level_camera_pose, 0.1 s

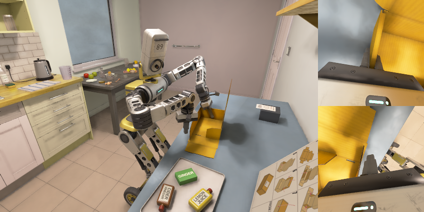R 142 532 815, 0 100 0, -99 0 -17, 0. L 361 556 1042, 43 88 -19, -41 0 -91, 9. Base. Camera 1434, -1 42 91, 100 2 0
R536633454500600500401500483000 L590639511543588481459500409009 B500500500

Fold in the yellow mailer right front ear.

R535633454500600500401500484000 L590639510543588481459500409004
